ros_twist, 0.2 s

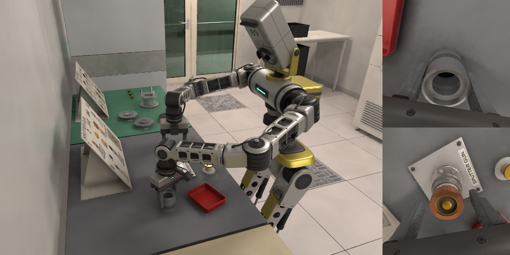R 488 13 126, 1 0 -100, -99 16 -1, 71. L 557 234 42, 0 0 -100, 85 53 0, 57. Base. Camera 680 1051 740, -22 -87 -45, -97 24 0

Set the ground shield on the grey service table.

right_twist: {linear: {x: -0.004, y: -0.006, z: -0.001}, angular: {x: 0.00, y: 0.00, z: 0.00}}
right_gripper: {position: 0.031}
left_twist: {linear: {x: -0.004, y: 0.001, z: -0.006}, angular: {x: 0.00, y: 0.00, z: 0.00}}
left_gripper: {position: 0.082}
cmd_vel: {linear: {x: 0.000, y: 0.000}, angular: {z: 0.00}}
